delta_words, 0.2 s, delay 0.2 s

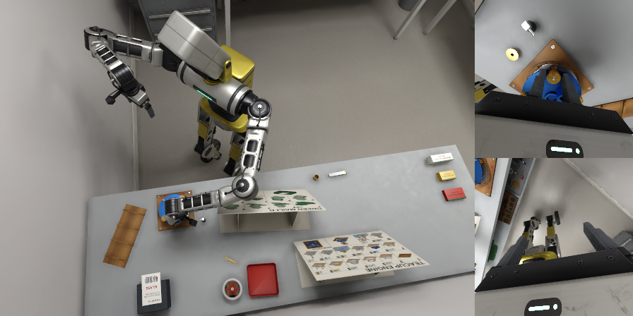R -382 999 612, 0 100 0, -80 0 60, 110. L -227 1265 209, 0 100 0, -73 0 -68, 31. Base. Camera 1329, 1 93 36, 100 -2 0

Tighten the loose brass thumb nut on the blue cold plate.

R right 0 tipaway 0 L right 0 cw 3 close 15
